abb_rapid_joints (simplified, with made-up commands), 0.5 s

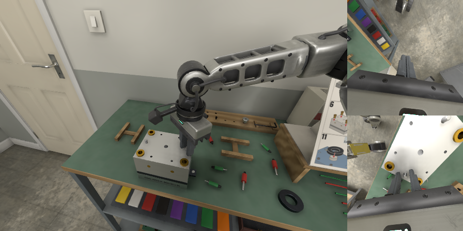R joints 113 46 -112 122 -79 78 -30, 366 -164 124, 1 0 -100, 98 18 1, 23. L joints 132 66 -112 124 113 -95 67, 334 260 223, 0 0 -100, -19 98 0, 0. Torso joints 395. Base. Head -21 36. Camera 122 -31 443, 75 -28 -59, -35 -94 0
T_ROB_R: MoveAbsJ [113.5,46.3,-112.2,121.5,-78.9,77.6,-29.5], v10, fine, tool0;
T_ROB_R: g_MoveTo 22.6;
T_ROB_L: MoveAbsJ [132.4,65.7,-111.8,123.5,113.5,-95.3,66.6], v10, fine, tool0;
T_ROB_L: g_MoveTo 0.0;
Set_torso [395.1];
Set_base [0.0,0.0,0.0];
Set_head [-20.7,36.4];

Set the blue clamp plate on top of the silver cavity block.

T_ROB_R: MoveAbsJ [115.6,46.4,-110.2,120.6,-75.7,80.2,-28.9], v40, fine, tool0;
T_ROB_L: g_MoveTo 5.0;
Set_base [0.0,-0.1,0.0];
